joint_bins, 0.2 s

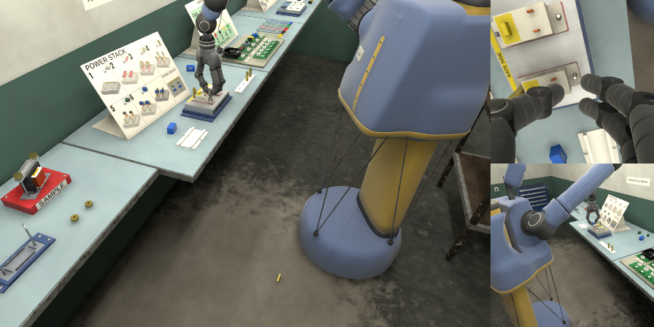R joints 126 23 -127 107 -60 25 34, 745 -94 930, -1 0 -100, -72 70 1, 17, tips 0 -21 176, 15 19 178, -15 19 178. Torso joints 561. Base. Camera 752 1184 1579, -10 -77 -63, -99 11 3

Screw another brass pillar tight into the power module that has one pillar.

128 128 128 128 128 128 129 13 128 132 128 128 123 128 128 125 128 128 128 128 128
